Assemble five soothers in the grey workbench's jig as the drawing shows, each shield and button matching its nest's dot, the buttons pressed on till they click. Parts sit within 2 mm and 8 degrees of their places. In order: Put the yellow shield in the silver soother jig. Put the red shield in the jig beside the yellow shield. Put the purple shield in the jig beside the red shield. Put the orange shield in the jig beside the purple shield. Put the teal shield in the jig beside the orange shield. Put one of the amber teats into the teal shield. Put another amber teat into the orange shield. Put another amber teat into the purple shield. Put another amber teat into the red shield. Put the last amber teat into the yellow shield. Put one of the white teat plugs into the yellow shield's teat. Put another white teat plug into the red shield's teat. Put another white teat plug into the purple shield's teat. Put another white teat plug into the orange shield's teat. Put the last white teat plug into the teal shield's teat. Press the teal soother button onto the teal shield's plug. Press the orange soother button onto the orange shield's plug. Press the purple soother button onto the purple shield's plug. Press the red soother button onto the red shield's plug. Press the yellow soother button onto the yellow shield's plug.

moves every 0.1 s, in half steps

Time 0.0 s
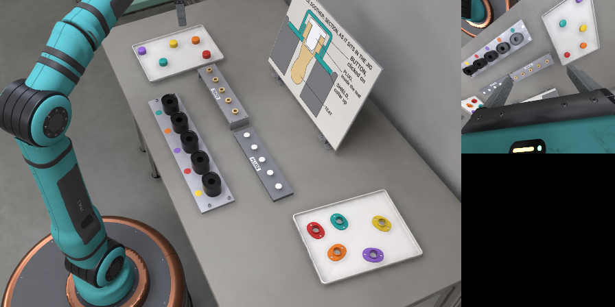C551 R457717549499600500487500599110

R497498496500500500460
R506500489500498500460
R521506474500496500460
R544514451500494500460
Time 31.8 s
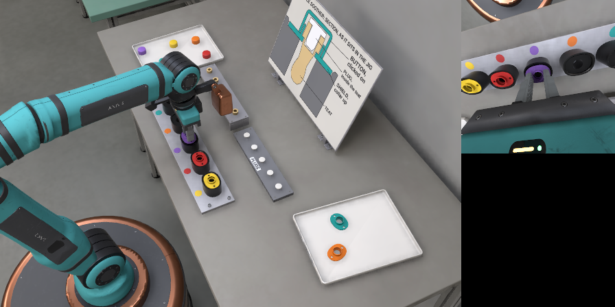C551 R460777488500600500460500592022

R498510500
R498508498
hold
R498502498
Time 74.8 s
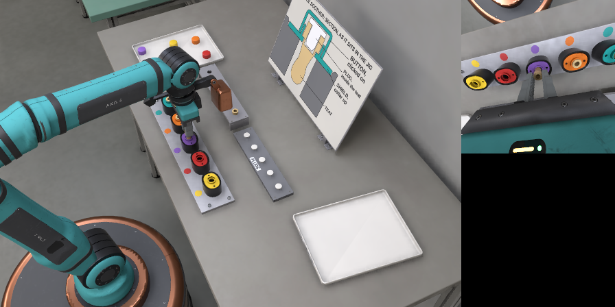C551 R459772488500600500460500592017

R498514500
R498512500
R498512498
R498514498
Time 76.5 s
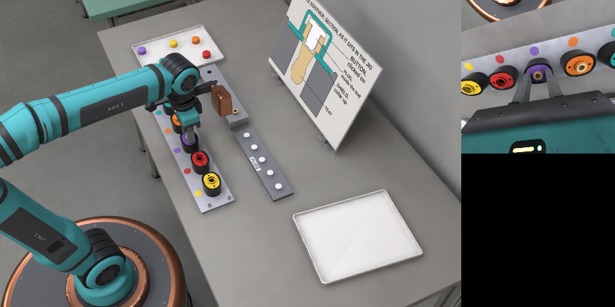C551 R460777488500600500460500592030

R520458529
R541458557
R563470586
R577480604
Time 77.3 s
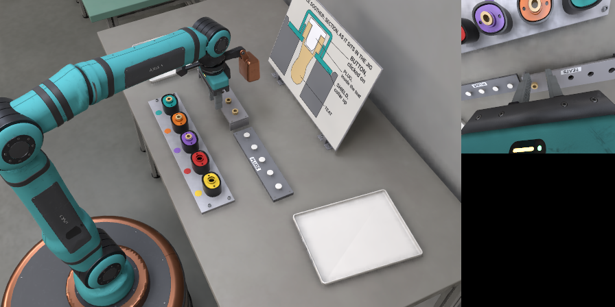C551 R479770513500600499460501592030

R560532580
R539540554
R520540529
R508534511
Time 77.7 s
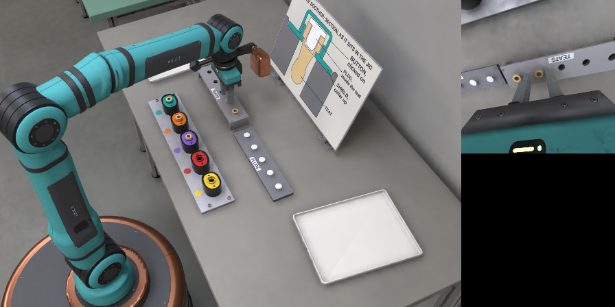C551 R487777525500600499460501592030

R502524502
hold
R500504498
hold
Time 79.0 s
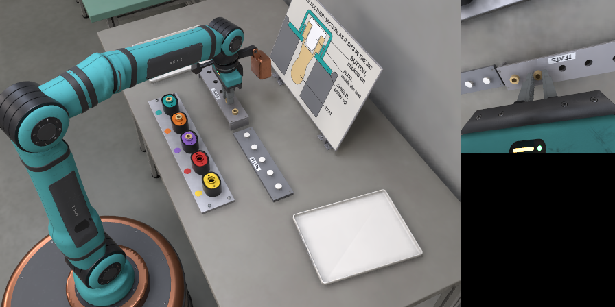C551 R487778525500600499460501592017

R497436493
R492418479
R479420445
R467434411
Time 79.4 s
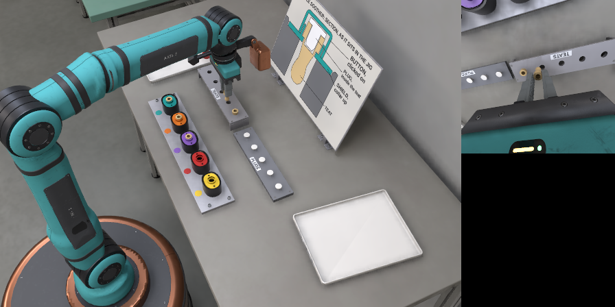C551 R486767520500600500460500592017

R455458382
R451476369
R450490365
R452496363
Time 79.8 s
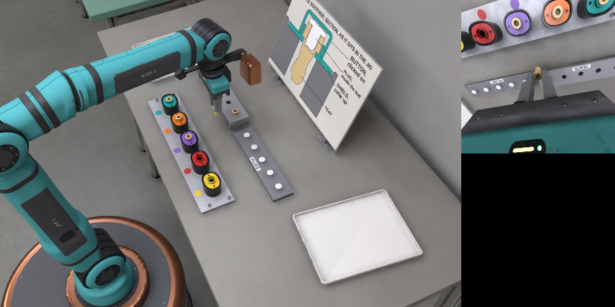C551 R478763500500600500460500592017

R451500361
R450502363
R453508372
R459514390
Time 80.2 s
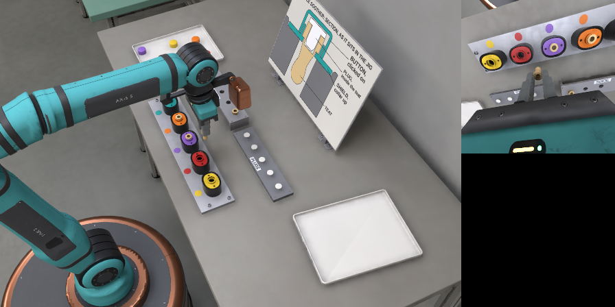C551 R471764479500600501460500592017

R468522417
R479524443
R488518468
hold
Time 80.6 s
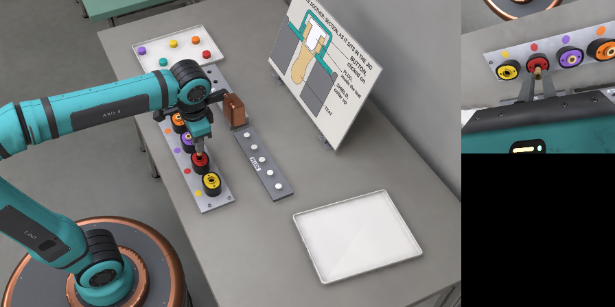C551 R468767469500600500460500592017

hold
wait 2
R498502500
R498506500
R498510500
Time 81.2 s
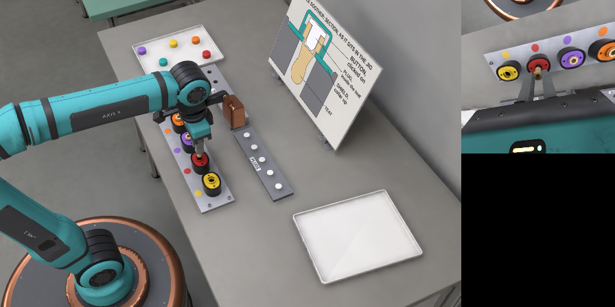C551 R468768469500600500460500592017

R498512498
R498514498
R498514498
R498514500
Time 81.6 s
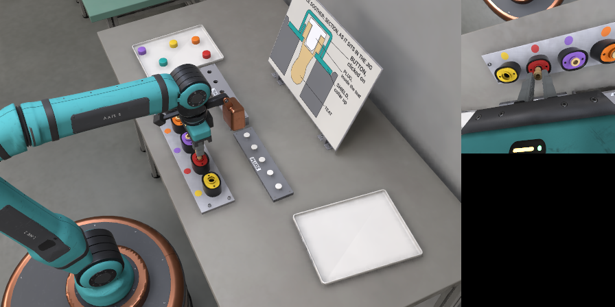C551 R468770469500600500460500592017

R498514500
R498514500
R498514498
R498514498
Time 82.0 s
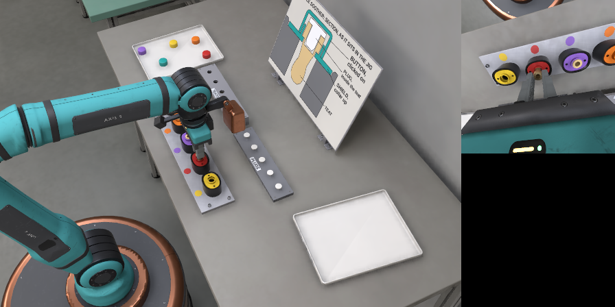C551 R468773469500600500460500592017

R498514500
R498512500
R498512500
R498512500
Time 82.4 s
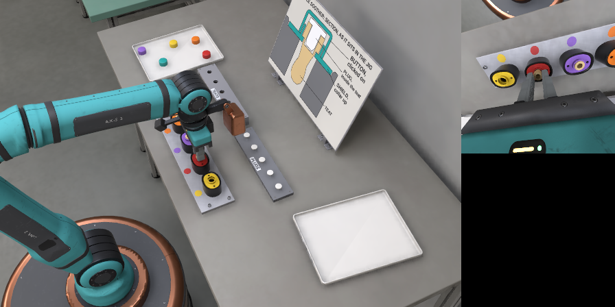C551 R468775469500600500460500592017

R498512500
R498508500
R498506498
hold
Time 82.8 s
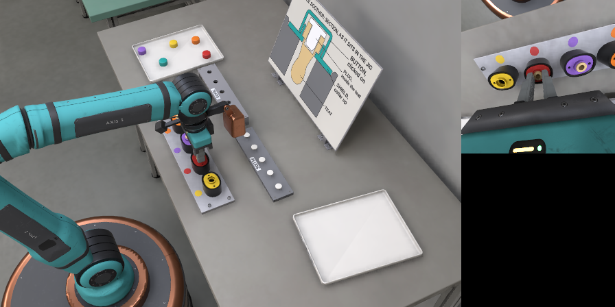C551 R468777469500600500460500592017

hold
R498498500
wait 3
R498498500500500500513
hold
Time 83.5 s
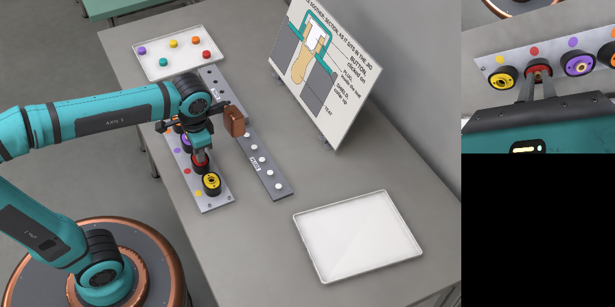C551 R468777469500600500460500592025

hold
hold
hold
R500486500
R503470506
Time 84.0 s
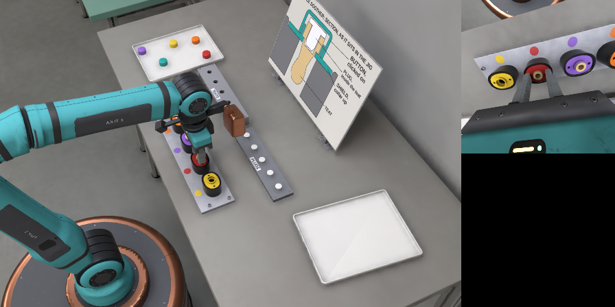C551 R468777469500600500460500592030

R513460528
R529460556
R544470583
R556480601
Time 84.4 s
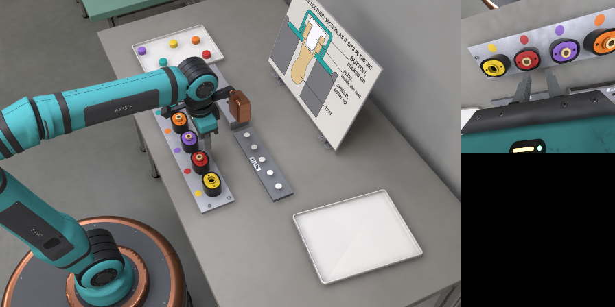C551 R473771478500600499460501592030

R562490612
R563494618
R563498618
R563504616
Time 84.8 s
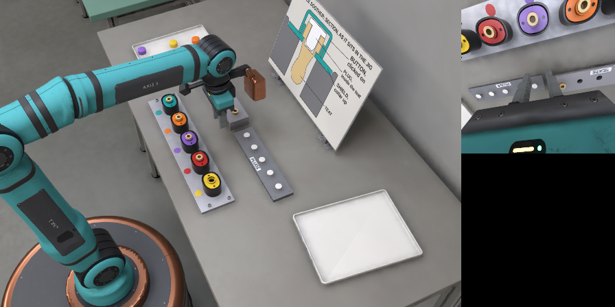C551 R483770497500600499460501592030

R559514607
R552526594
R537534568
R522540543
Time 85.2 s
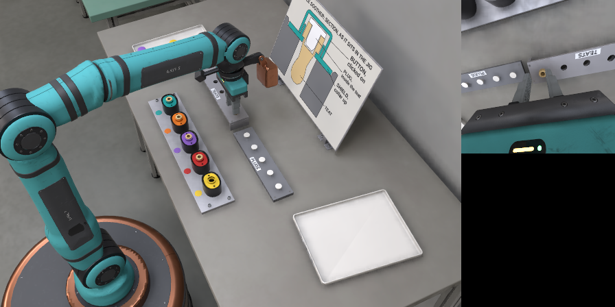C551 R491774511500600499460501592030

R510536521
R503530507
R500520502
hold
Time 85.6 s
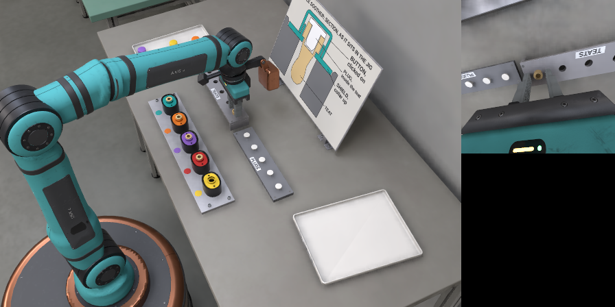C551 R492779513500600499460501592030

hold
hold
hold
R498498498502500500470
hold
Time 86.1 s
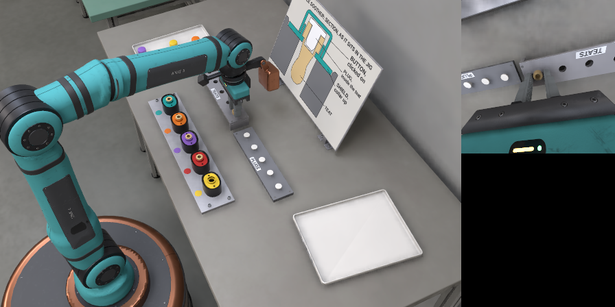C551 R492780514500600500460500592017

hold
hold
R500494498
R500480498
R497462496
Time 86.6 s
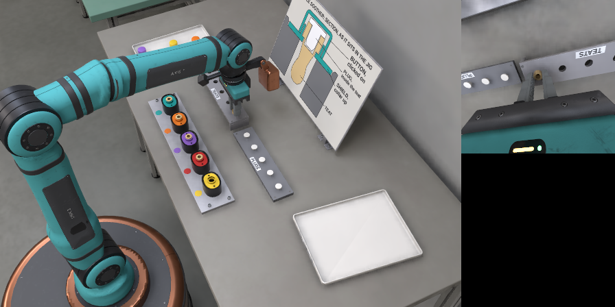C551 R492780513500600500460500592017

R497436494
R492422481
R486422450
R478434417
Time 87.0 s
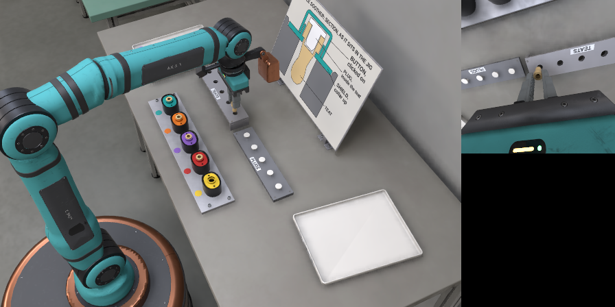C551 R492769511500600500460500592017

R469456390
R466474374
R463488369
R465494366
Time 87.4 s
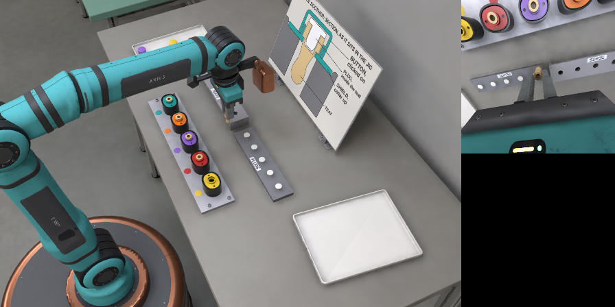C551 R487763492500600501460499592017

R462498365
R462500365
R463500367
R465504370
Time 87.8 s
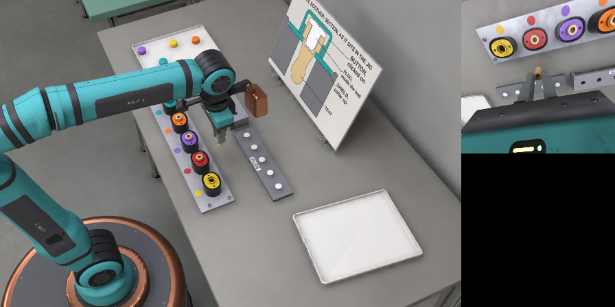C551 R482763474500600501460499592017

R467508380
R472514395
R477522423496500499500
R486524450
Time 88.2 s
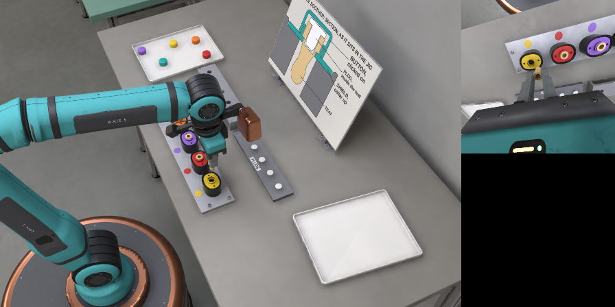C551 R477765454500600501460499592017

R491518473
hold
hold
hold
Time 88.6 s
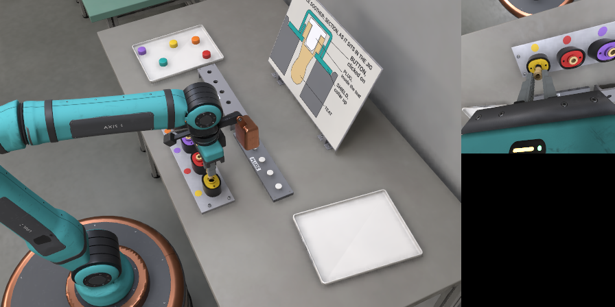C551 R476767450500600500460500592017

hold
R500502500
R500506500
R498512498
R498514498
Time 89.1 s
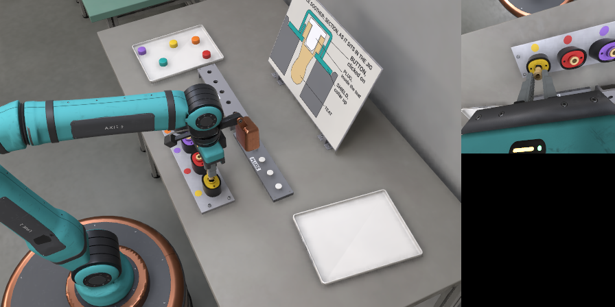C551 R476769450500600500460500592017

R498514498
R498512500
R498512500
R498512500
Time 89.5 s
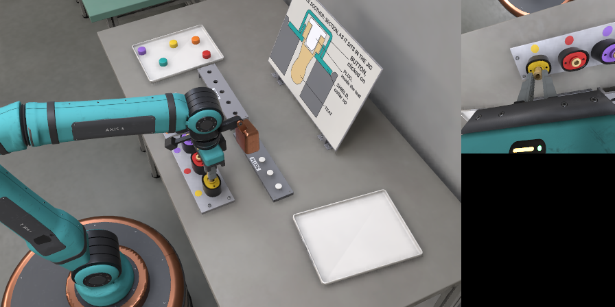C551 R476771450500600500460500592017

R498514500
R498514500
R498514498
R498514498
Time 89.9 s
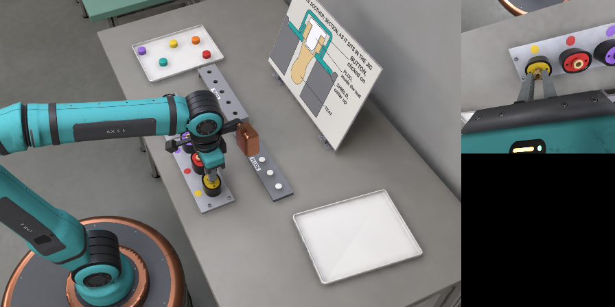C551 R476774450500600500460500592017

R498514498
R498512500
R498512500
R498510500
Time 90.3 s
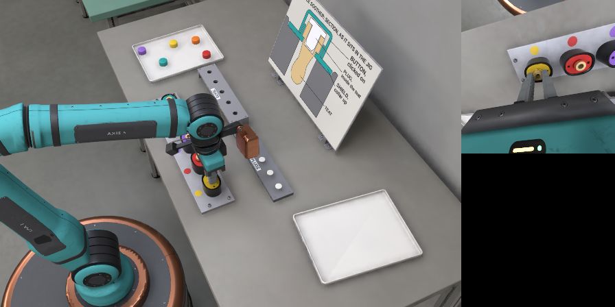C551 R476776450500600500460501592017

R498508500
R498506500
hold
hold
R498502498500500500513
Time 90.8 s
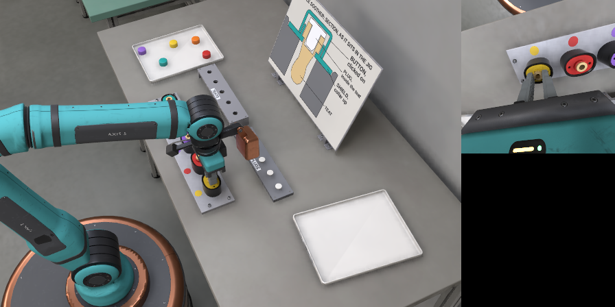C551 R476777450501600500460500592017

hold
hold
hold
R498494500
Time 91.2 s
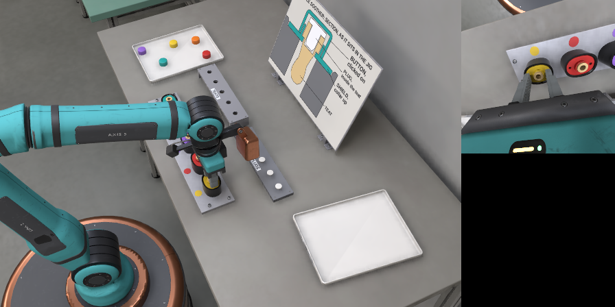C551 R476778450500600500460500592030

R504480499
R514462499
R549456499
R587458498
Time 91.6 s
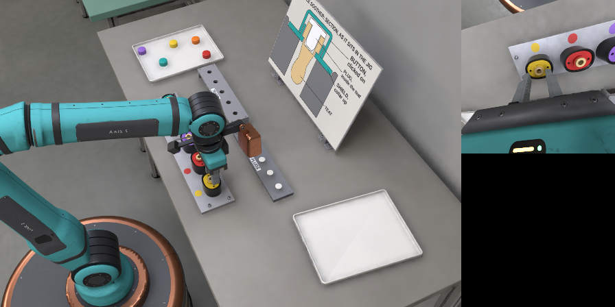C551 R479773450501600500460500592030

R619472496
R638486496
R644500495
R644512495
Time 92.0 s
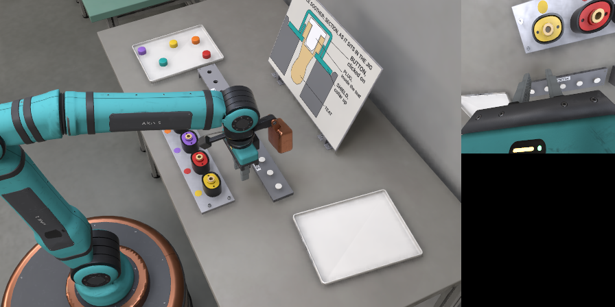C551 R499770450500600500460500592030

R629534496
R609554496
R573564496
R542564498
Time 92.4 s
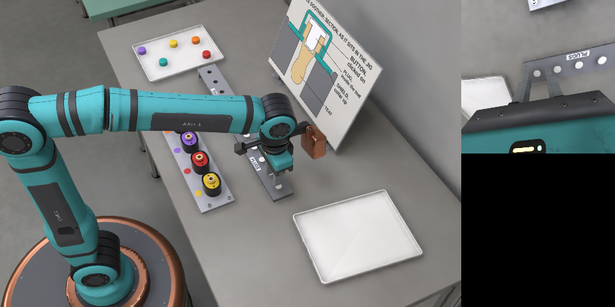C551 R517776449500600500460500592030

R518552499
R504540499
R500524500
hold
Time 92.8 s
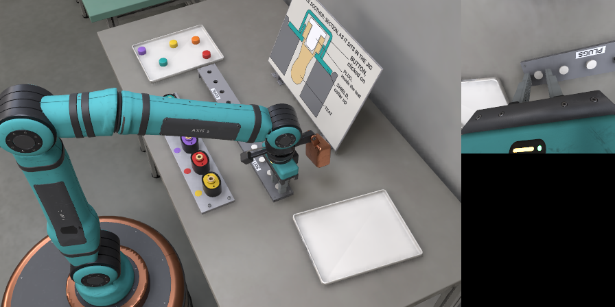C551 R521785449500600500460500592030

hold
hold
hold
R498498500500500500470
hold
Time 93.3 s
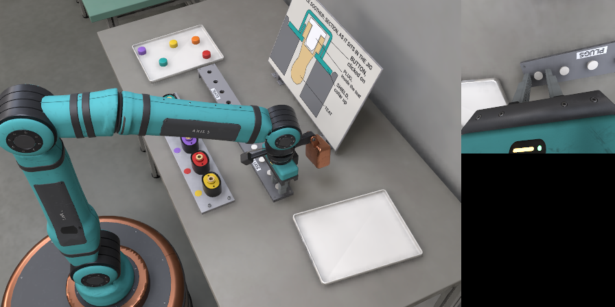C551 R521786449500600500460500592024

hold
hold
R498492498
R498478498
R496456499
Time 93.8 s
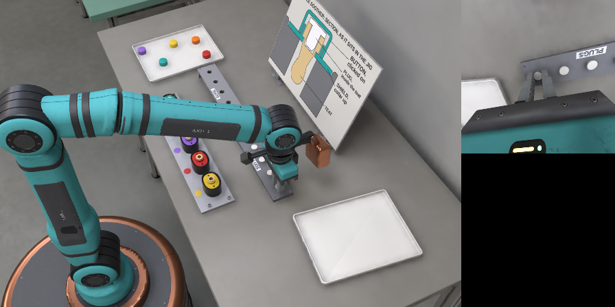C551 R520785449500600500460500592016

R490432500
R470418502
R437414502
R405426502
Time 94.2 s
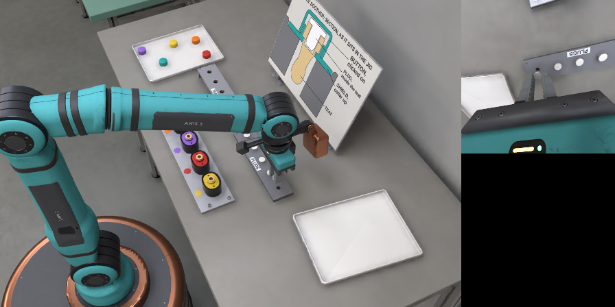C551 R517774449501600500460500592016

R380448502
R367472505
R362488504
R364500503
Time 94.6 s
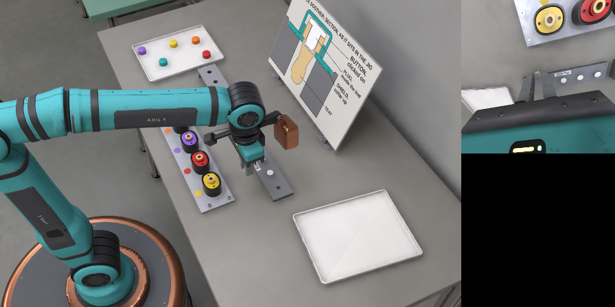C551 R497767450501600500460501592016

R374508503
R395516504
R423524502
R451524501
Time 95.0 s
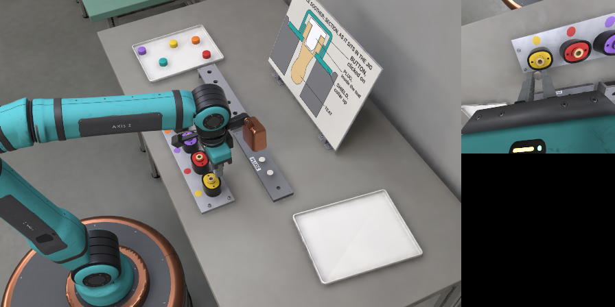C551 R481769450501600500460501592016

R476516501
hold
hold
hold
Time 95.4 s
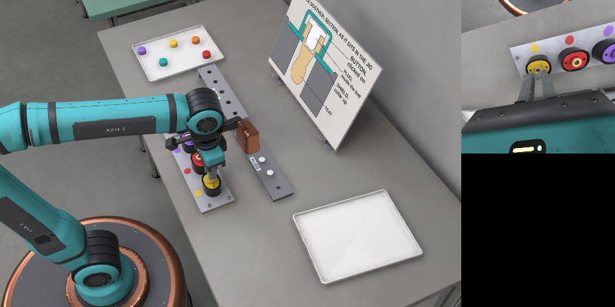C551 R476772450500600500460500592016

hold
R496502499
R496508501
R496512501
R496514501
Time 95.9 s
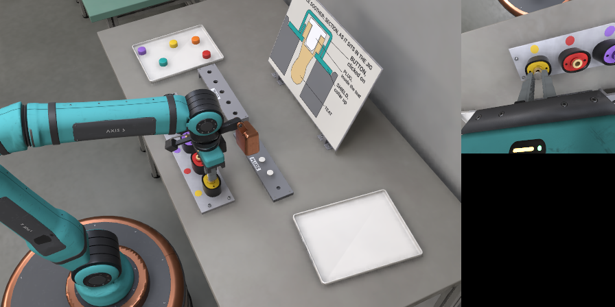C551 R476773451500600500460500592016

R498514498
R498512498
R498512500
R498512500
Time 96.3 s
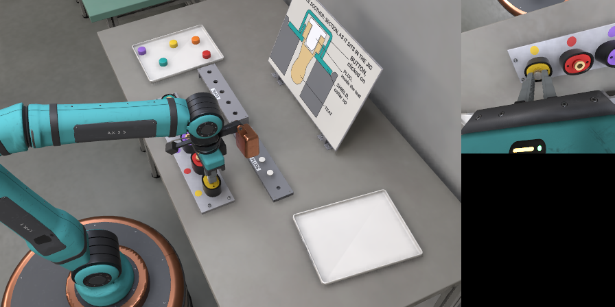C551 R476775451500600500460500592016

R498510500
hold
hold
R498500498500500500514
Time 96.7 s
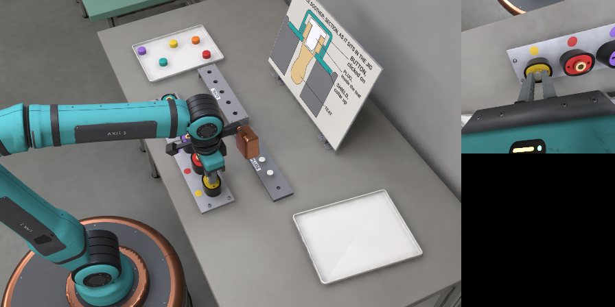C551 R476776451500600500460500592016

hold
hold
R498500500
hold
R502488502
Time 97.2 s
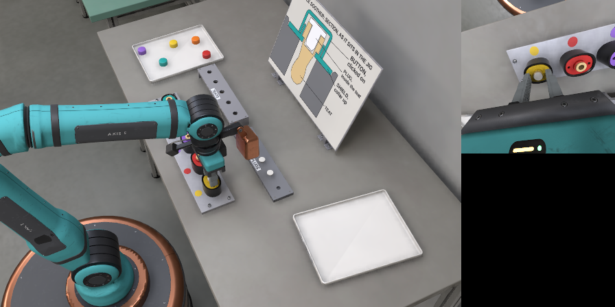C551 R476777451500600500460500592030

R509470502
R534460508
R568460518
R601472526
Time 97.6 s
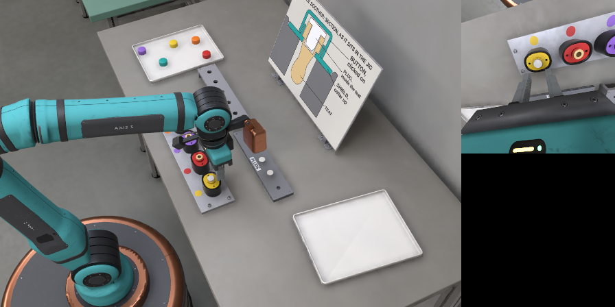C551 R483771452500600500460500592030

R622482532
R631496534
R635510534
R622530530
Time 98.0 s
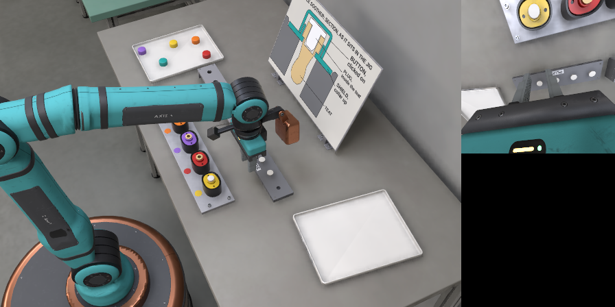C551 R501771457500600500460500592030

R601552526
R568564518
R539564511
R517552505
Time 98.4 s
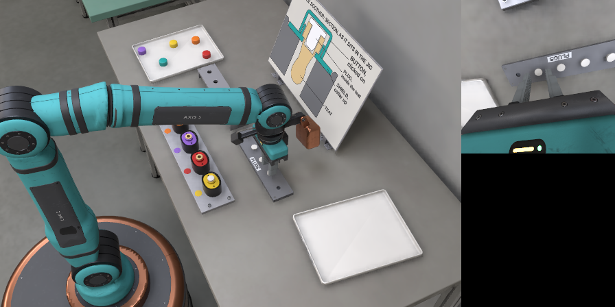C551 R515781460500600500460500592030

R504540501
R500526500
hold
hold
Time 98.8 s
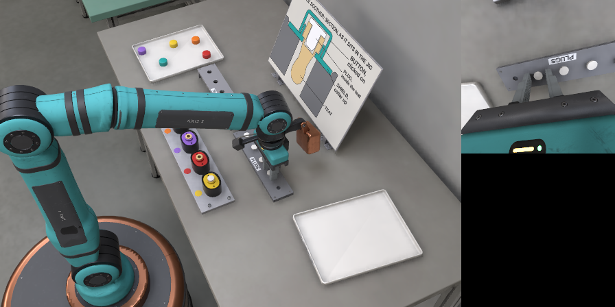C551 R515786461500600500460500592030

hold
hold
R500498500502500500470
hold
hold
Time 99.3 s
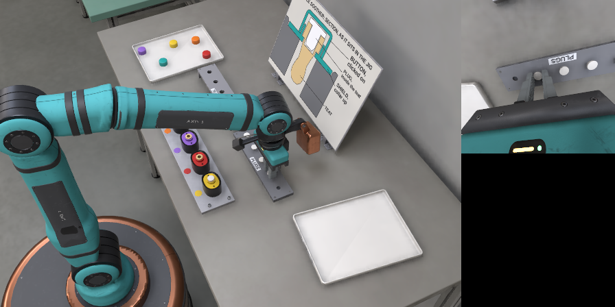C551 R516786461500600500460500592016

hold
R498494498
R498480498
R496460499
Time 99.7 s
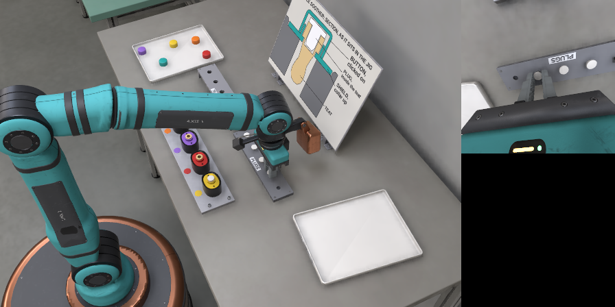C551 R516784461500600500460500592016

R488434500
R470414504
R439412512
R405424516
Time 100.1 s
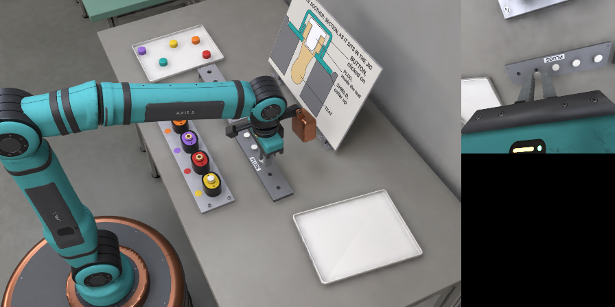C551 R510772462500600500460500592016

R378446521
R362468524
R356488525
R356498525
